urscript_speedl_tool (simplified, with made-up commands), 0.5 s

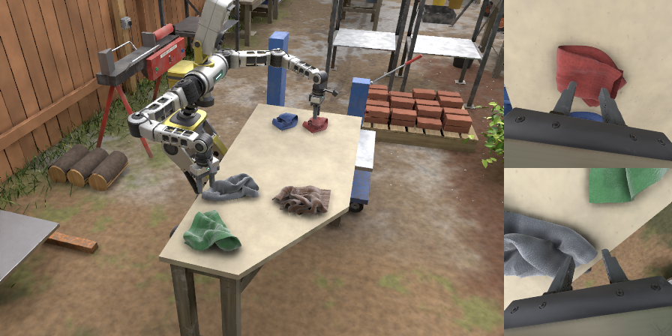R -175 982 1312, 0 100 0, -74 0 -67, 47. L 354 973 1954, 0 100 -1, -41 0 -91, 40. Base. Camera 1803, 1 56 83, 100 -1 0

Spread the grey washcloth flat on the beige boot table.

right: speedl(in_tool([-0.002, 0.007, 0.051, 0.00, 0.00, -0.03]), a=5)
right: rq_move(145)
left: speedl(in_tool([-0.037, -0.006, -0.102, -0.13, 0.10, 0.51]), a=5)
left: rq_move(162)
set_base([0.000, 0.000, 0.000])
